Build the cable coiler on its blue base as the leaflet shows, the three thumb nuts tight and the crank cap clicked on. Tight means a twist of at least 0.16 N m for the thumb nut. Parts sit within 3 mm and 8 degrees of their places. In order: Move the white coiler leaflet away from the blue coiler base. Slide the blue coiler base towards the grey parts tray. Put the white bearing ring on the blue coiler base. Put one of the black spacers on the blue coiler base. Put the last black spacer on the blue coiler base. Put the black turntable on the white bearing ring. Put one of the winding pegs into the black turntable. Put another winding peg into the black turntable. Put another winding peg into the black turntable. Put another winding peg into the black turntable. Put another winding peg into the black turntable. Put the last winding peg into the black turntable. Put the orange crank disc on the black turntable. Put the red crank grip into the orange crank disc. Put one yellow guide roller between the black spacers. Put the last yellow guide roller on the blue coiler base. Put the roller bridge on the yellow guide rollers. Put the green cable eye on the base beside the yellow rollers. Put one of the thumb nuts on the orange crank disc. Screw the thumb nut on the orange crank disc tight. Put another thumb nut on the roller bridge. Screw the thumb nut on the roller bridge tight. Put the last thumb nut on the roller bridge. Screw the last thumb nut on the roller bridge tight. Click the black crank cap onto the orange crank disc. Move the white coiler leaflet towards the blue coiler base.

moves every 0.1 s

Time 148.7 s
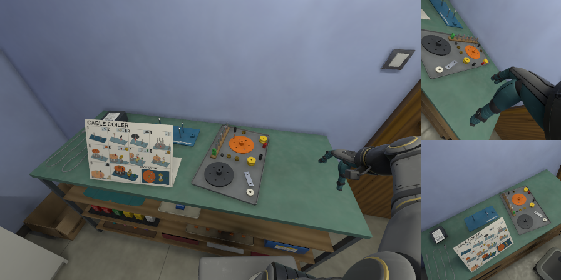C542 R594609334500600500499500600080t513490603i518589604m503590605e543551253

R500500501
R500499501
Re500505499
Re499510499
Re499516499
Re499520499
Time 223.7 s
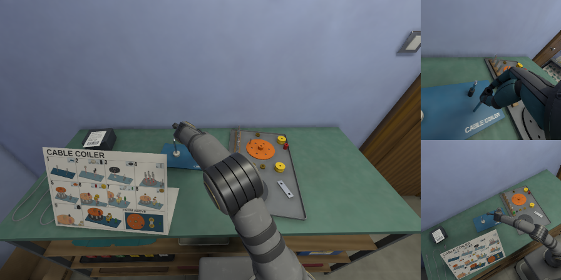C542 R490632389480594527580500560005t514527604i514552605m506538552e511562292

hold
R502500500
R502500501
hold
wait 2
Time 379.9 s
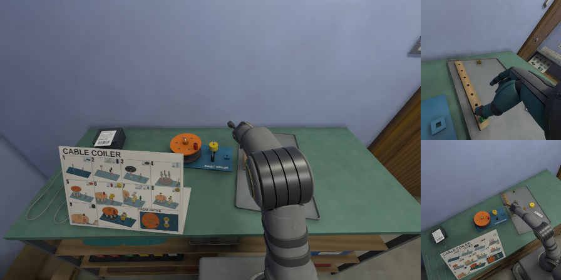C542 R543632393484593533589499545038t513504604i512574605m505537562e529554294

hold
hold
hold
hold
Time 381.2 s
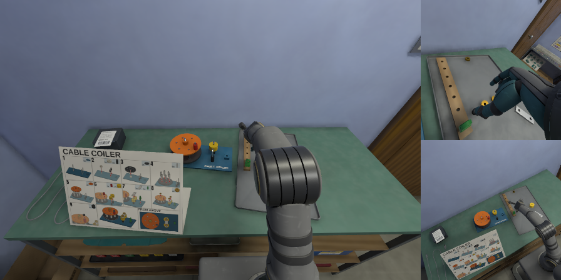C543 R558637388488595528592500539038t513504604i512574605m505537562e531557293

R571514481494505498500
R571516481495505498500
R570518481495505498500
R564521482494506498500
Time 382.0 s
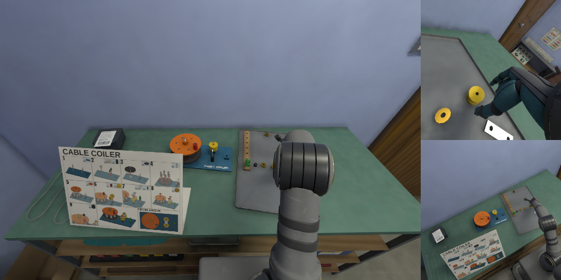C543 R594649377494598518596500529038t513504604i512574605m505537562e541562300

hold
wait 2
R500500500
hold
hold
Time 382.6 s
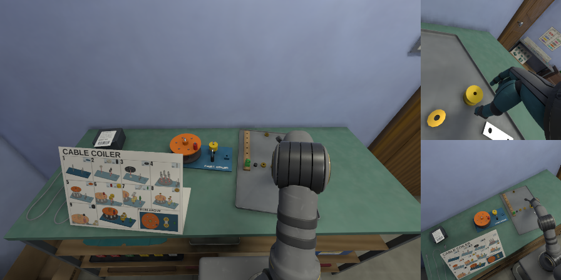C543 R595651377495598517596500528038t513504604i512574605m505537562e541563302

R500500500
hold
R499500500
hold
hold
R500500500
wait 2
R501502502
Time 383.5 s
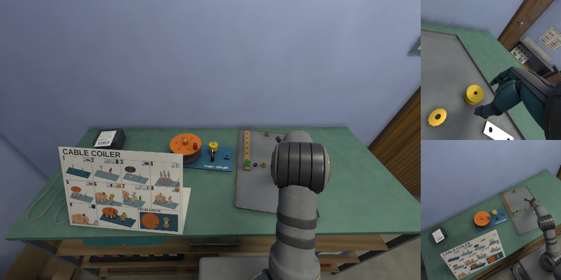C543 R595651377495598517596500528038t513504604i512574605m505537562e541563302

R501505504
R502511507
R502516510
R502520512499500501500
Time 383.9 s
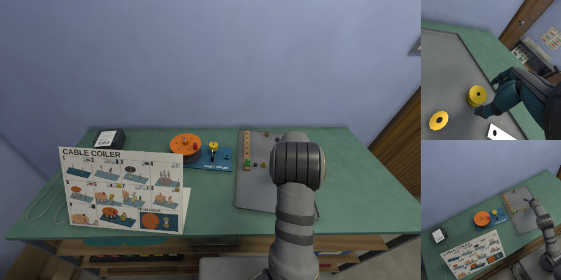C543 R596654379495598517596500527038t513504604i512574605m505537562e541565304

R502522511
R501519508
R501514504500500500500
R500508502
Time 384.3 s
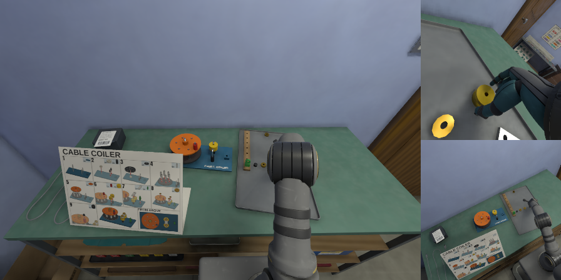C543 R596660381495599516596501527038t513504604i512574605m505537562e542569308

R500504500
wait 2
R501500500
hold
Rt500503500i500498500
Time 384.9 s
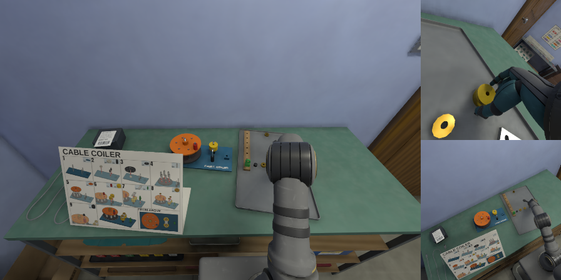C543 R596661382495599516596501528038t513504604i512574605m505537562e542570309

Rt500505500i500495500
hold
Rt500504500i500495500
Rt500504500i500495500
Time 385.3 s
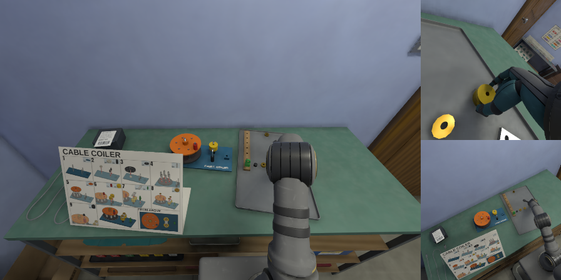C543 R596661382495599516596501528030t513509604i512568605m505537562e542570309

Rt500504500i500495500
Rt500504500i500495500
Rt500499500i500499500
Rt500503500i501496500
Rt500508499i501492499m500500498
R500499500t501512498i501489498m500500497
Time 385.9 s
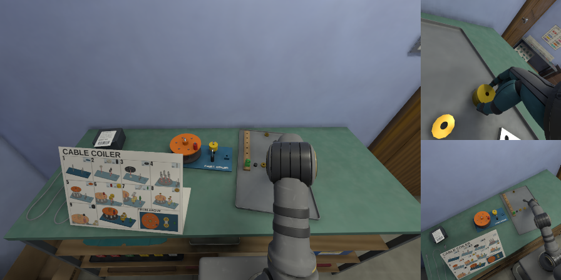C543 R596661382495599516596501528026t513512604i513564605m505537561e542570309

R500494500t501511499
R498488501500499500500t501512499i501488498m500500497
R490479504500496500500
R479472509500492500500m500500497
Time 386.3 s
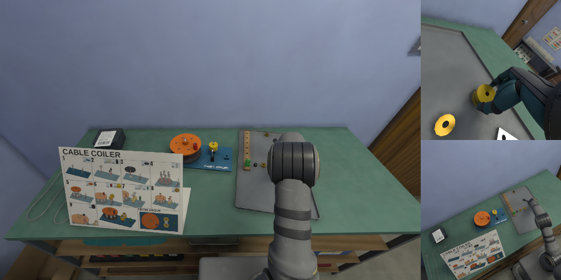C543 R594657382495599516596500529025t513512605i512564605m505537558e542568307

R463468514500489500500
R449468518500488500500
R439471520500489500500m500500498
R434473520500490500500
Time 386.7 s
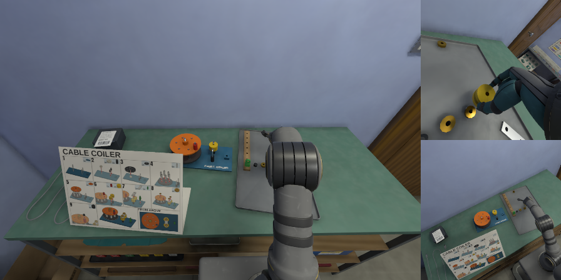C543 R579648387493599515591500541025t513513605i512564605m505537555e538564303

R431476518500491500500
R430477516500492500500m500501498e484494491
R429478514500492500500
R429479512500492501500
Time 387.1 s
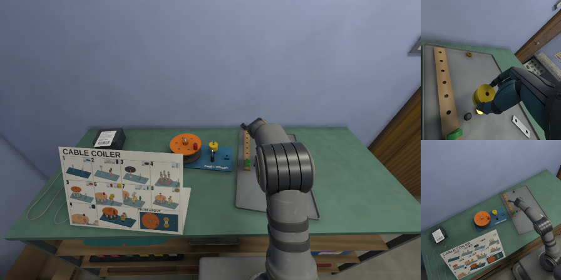C543 R557641392492599515587500549026t513513605i512564605m505538553e533562300

R428481510500492501500
R427482508500492501500
R427484506500492500500
R427486503500491500500
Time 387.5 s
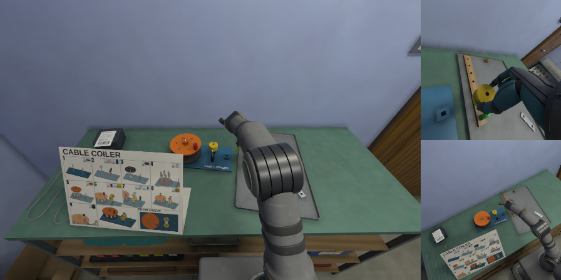C543 R535635395490599514583500556026t513513605i512564605m505538553e527562298

R426489500500490500500
R427493498500489500500
R432498496500489500500
R441504495500488500500
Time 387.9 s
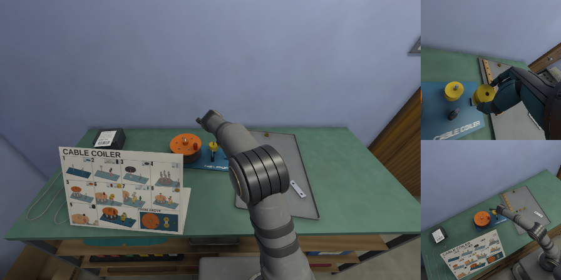C543 R512633394489599513576500565026t513513605i512564605m505538553e521563298

R458508496500490501500
R475509497500491501500
R488507498
hold
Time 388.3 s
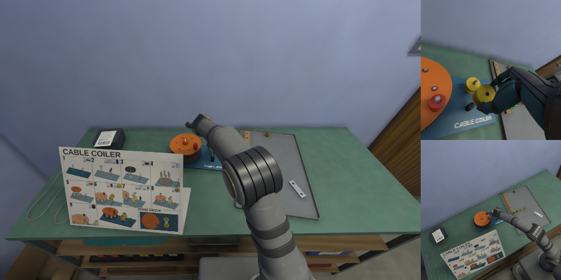C543 R504636393487599512570500572026t513513605i512564605m505538553e519564297

hold
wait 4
R502499500
hold
hold
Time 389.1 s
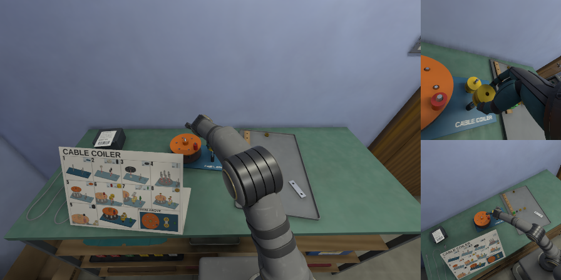C543 R504636393487598512569501572026t513513605i512564605m505538553e519564297

hold
R501501500
R501502500499500500500
R501503500
R501503500
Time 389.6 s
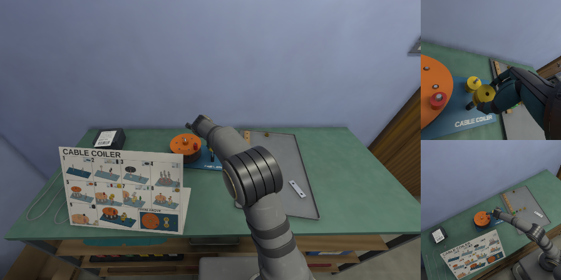C543 R504637393487599511569501572026t513513605i512564605m505538553e519564298

R501503500
R501503500
R501504500
R501505500
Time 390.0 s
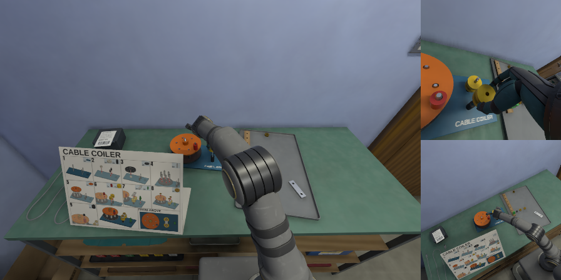C543 R504638393487599511569501572026t513513605i512564605m505538553e518564298

R501506500
R501506500
R501507500
R501507500
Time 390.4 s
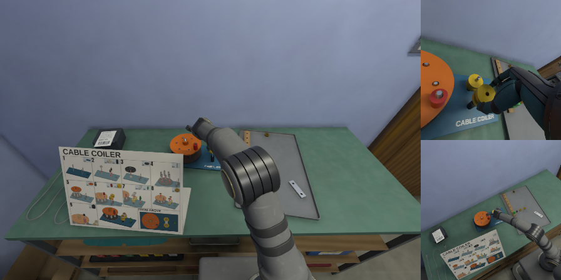C543 R504640393487599511569501572026t513512605i512564605m505538553e518565298

R501507500
R501507500
R501508500
R501508500
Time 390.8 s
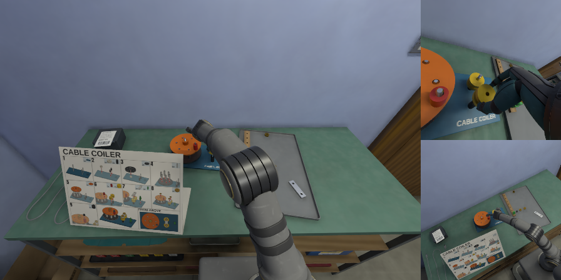C543 R504642393487599511569501572026t513512605i512564605m505538553e518565299

R501509500
R501509501
R501507500
R501507500
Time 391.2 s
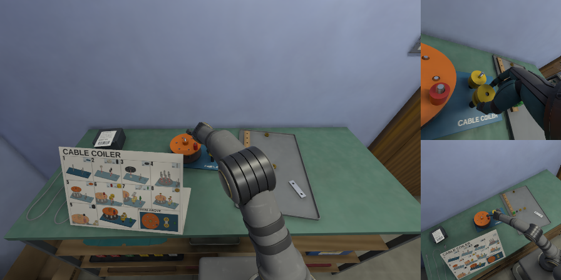C543 R504645393487599511569501572026t513512605i512564605m505538553e517566300

R501507500
R501507500t499512498
R501507500
R501507500
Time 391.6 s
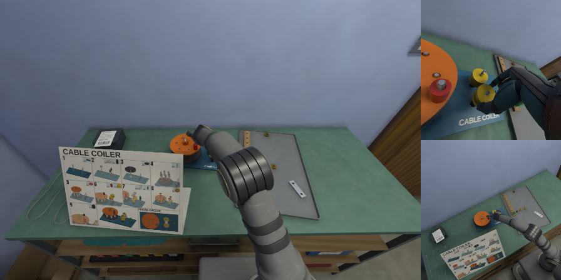C543 R504647393487599511569501572026t513512605i512564605m505538553e516567300

R501507500
R501507500
R501508500
R501506500
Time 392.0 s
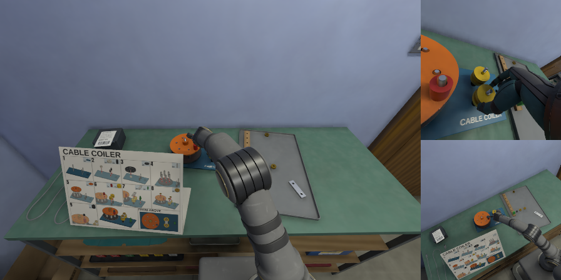C543 R504650393487599511569501572026t512512605i512564605m505538553e516568301

R501504500
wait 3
Rt500509499i501492499
Rt500503500i500497500
Rt500499500i500501500
Rt500499500i500501500
Rt500498500i500502500
Rt500498500i500502500
Rt500495500i500506500m500500501
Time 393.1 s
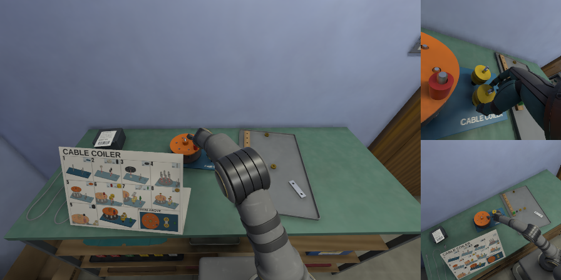C543 R504651393487599511569501572030t512510605i512566605m505538553e515568301

Rt500495500i500507500m500499504
Rt500497500m500498506
Rm500499506
Rm500500505
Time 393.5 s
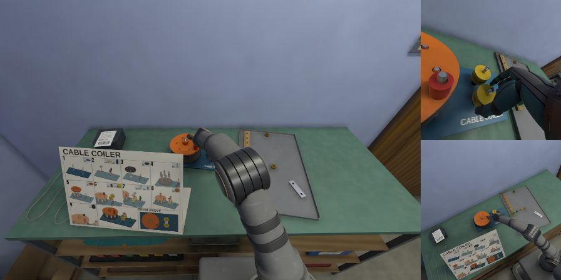C543 R504651393487599511569501572036t512506605i512573605m505536558e515568301

hold
R501498500m500500502
R501493500
R501487500m500500501
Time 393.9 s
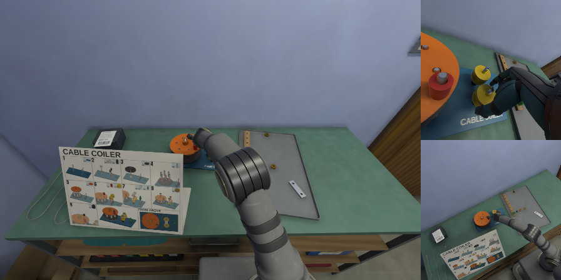C543 R504650393487599511569501572036t512505605i512573605m505536562e516568301

R502475500500502500500
R507466499499503499500
R524466495498507498500
R544474490497510497500
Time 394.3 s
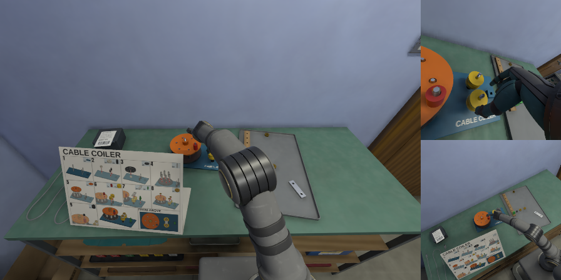C543 R506642393488599511571501570037t512505605i512573605m505537562e518565299

R560485485497511497500
R568494481497511497500
R570500477498509498500
R570504474498508498500
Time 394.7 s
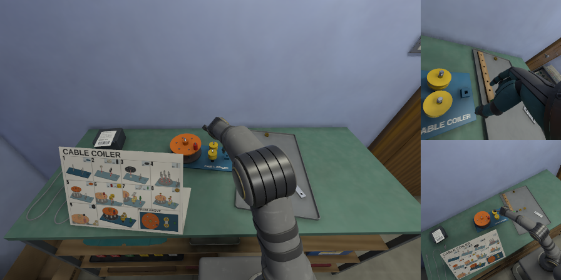C543 R525638388492599509579501561037t512505605i512573605m505537562e523560295

R569507472498508498500
R569508471497507498500
R568510469497507499500
R567510468498507499500
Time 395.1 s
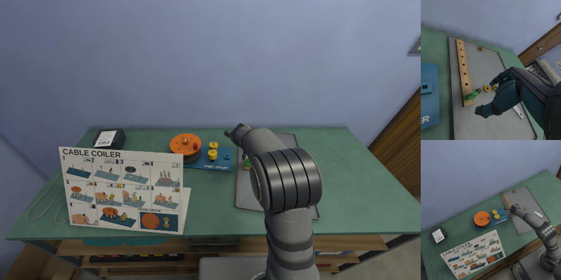C543 R544640380494600508583500556037t512505605i512573605m505537562e529556290

R566512466498507499500
R564513465498507498500
R564514464497507498500
R563514463497507498500
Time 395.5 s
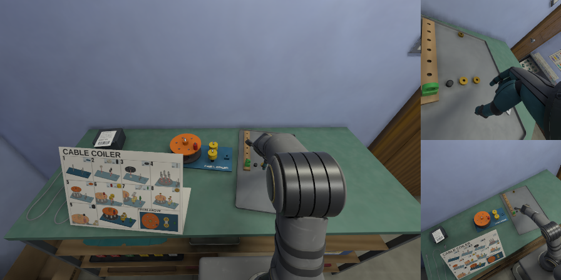C543 R566645368497600506587500549037t512505605i512573605m505537562e534554287

R562515461497507499500
R560517461497508499500
R554518463497509499500
R546519467497509498500
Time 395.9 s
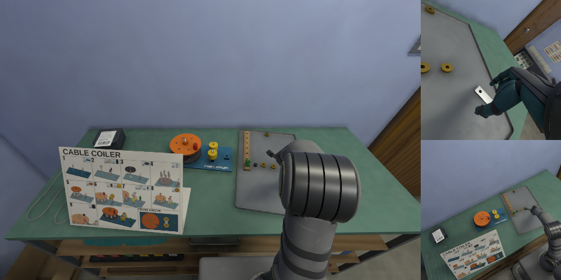C543 R585650356498600503591501541037t512505605i512573605m505537562e538553286

R533517475497508498500
R521515484498507498500
hold
R505505497
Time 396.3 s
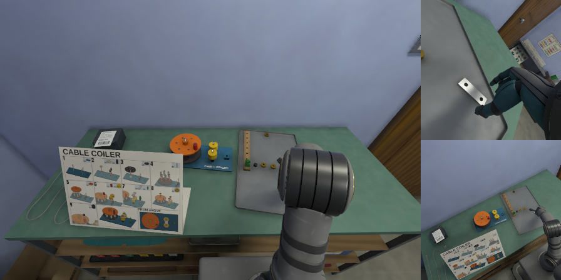C543 R594655350500600501594500534037t512505605i512573605m505537562e538555289

hold
hold
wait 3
R499500500
hold
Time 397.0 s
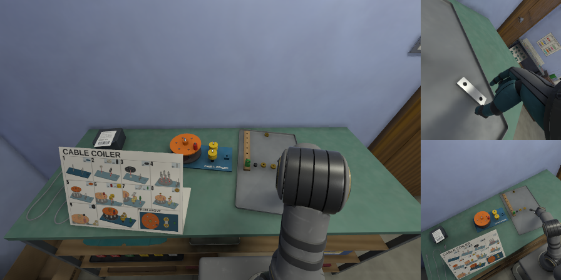C543 R594655349500600501594500533037t512505605i512573605m505537562e538555290

hold
hold
R500500501
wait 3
R500503502t500505500i500495500
R501506504t500509500
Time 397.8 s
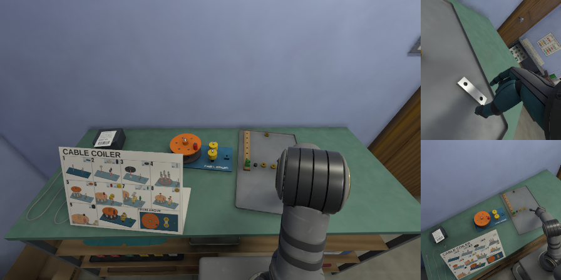C543 R594655350500600501594500533035t512506605i512572605m505537562e538555290

R501511507499500500500t500504500i500495500
R502516510t500503500i500495500
R502520512499501501500t500503500i500496500
R502522512t500502500
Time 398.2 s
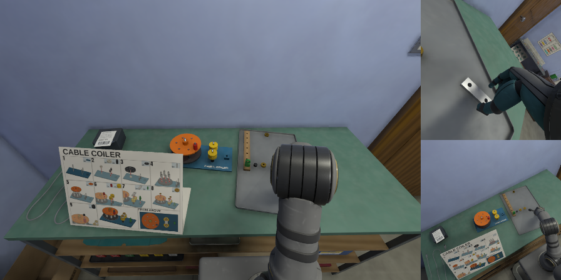C543 R594660352500600500594500533026t512512605i512566605m505537562e537558295

R501519509t501507499i501493499m500500498e501512517
R501515505500500500500t500500499i500499500m500500501e500509512
R500509502t500501500m500500501
Rt500498500m500500501
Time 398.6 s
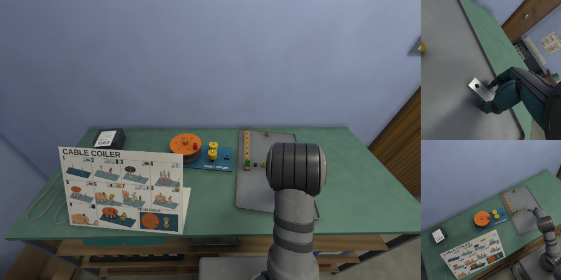C543 R594665354500600499595501533022t513515604i513563605m505536562e538561300

hold
hold
Rt500503500i500498500
Rt500505500i500496500
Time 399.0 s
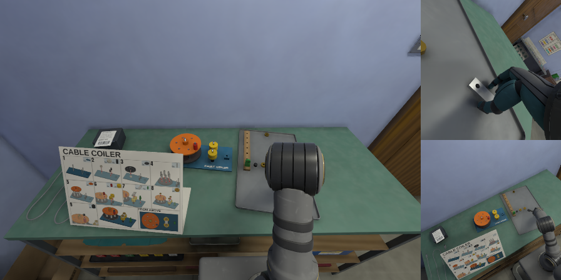C543 R594665354500600500594500533021t513515604i512562605m505537562e537561300

hold
Rt500504500i501495500
Rt500504500
Ri501495500
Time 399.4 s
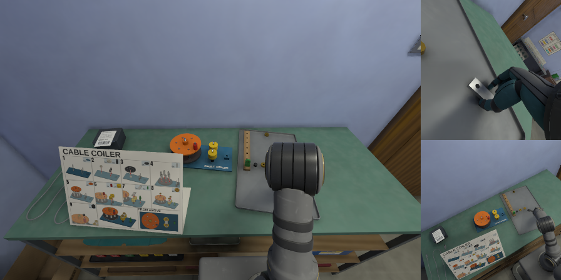C543 R594665354500600500594500533016t513520604i513561605m505536562e537561300

Rt500503500i500495500
Rt500503500i500495500
Rt500503500i500494500
Rt499504500i500493499
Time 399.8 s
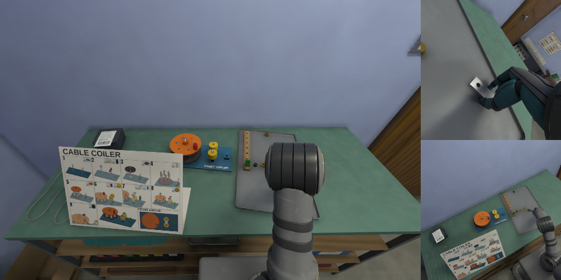C543 R594664354500600500594500533011t513524604i512559606m505536562e537561300

Ri501492499
Rt500499500i501496499
Rt500503499i501493499
Rt501507498i501489498m500500498
R499501500t501511497i501487497m500500497
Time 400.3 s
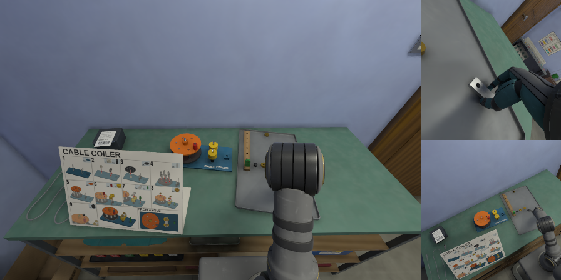C543 R594664354500600500594500533010t513524604i512557606m505536562e537561300

R499497499
R498490500500499501500t501511497m500500497
R493479503500495500500i502488497
R484469508500489500500m500500497
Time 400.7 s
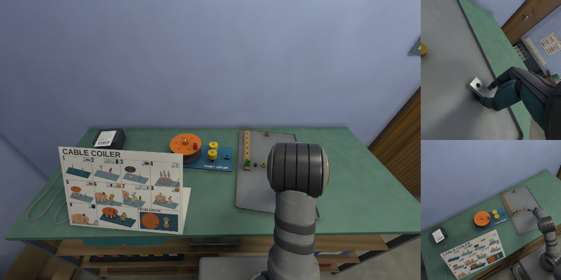C542 R595660356500600500594500534009t513524604i512556606m505537559e539556299

R471462515500483500500
R460458521500478500500
R452457525500476500500m500500498
R448458527500475500500
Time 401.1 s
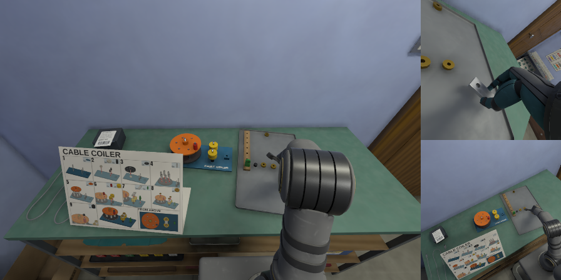C543 R585652359500600500587500549009t513524604i513556606m505537556e538554288

R446460527500475500500
R446462527500474501500m500501498
R447464526500474501500
R449466526500474501500
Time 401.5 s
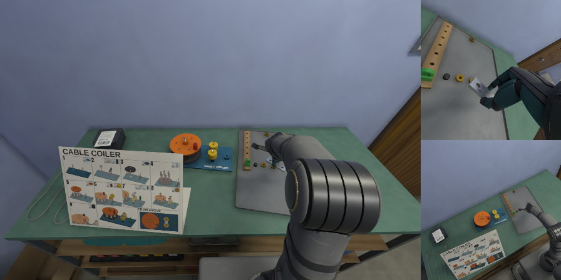C543 R566638368500600499568500573010t513524604i513556606m505537554e538551281

R451469525500474500500
R452472524500475500500
R454474523500475500500
R455476523500475501500
